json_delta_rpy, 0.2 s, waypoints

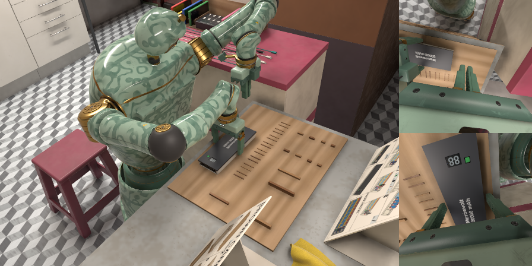R 411 37 35, 1 0 -100, -100 3 -1, 93. L 381 197 140, 1 1 -100, 3 100 1, 5. Base. Camera 916 -653 851, -51 55 -66, 78 62 -8

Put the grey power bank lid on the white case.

{"right": {"position": {"x": -0.1, "y": 0.4, "z": 2.8}, "rotation": {"roll": -0.1, "pitch": 0.1, "yaw": -0.1}}, "left": {"position": {"x": 0.0, "y": 0.0, "z": -0.2}, "grip": 0.07}, "base": {"forward": 0.0, "left": -0.1, "turn_left": 0.0}}
